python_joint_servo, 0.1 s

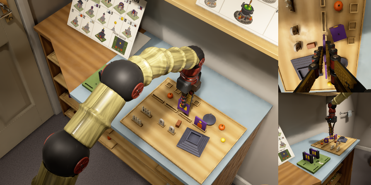R joints 23 36 23 66 0 54 92, 688 -276 110, 1 0 -100, 90 -43 1, 4. Torso joints 248. Base. Camera -185 -347 1305, 58 18 -80, 29 -96 0
arm.servo_j([0.400, 0.627, 0.407, 1.159, 0.007, 0.936, 1.610])
arm.gripper.move(0.004)
torso.move(0.248)
base.move(0.000, 0.000, 0.000)

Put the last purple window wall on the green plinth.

arm.servo_j([0.344, 0.610, 0.394, 1.159, 0.006, 0.972, 1.665])
arm.gripper.move(0.000)
